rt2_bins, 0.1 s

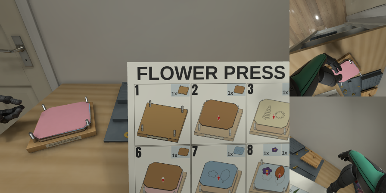R 449 -341 338, 43 0 -90, 90 0 43, 96, tips 15 -12 123, 21 106 124, 4 106 125, -13 107 122, -28 104 102. L 558 369 94, 39 -90 -21, 10 -18 98, 7, tips 14 -36 124, 24 -58 125, 6 -58 125, -10 -40 61, -21 -40 56. Base. Head -1 13. Camera 237 -1 320, 86 -1 -52, -1 -100 0

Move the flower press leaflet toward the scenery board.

0 128 128 128 128 128 128 0 128 128 128 128 128 128 128 128 128 128 128 128 128 128 128 128 128 128 128 128 128 236 128 128 128 128 128 128 128 128 128 128 128 128 128 128 129 128 128 128 128 128
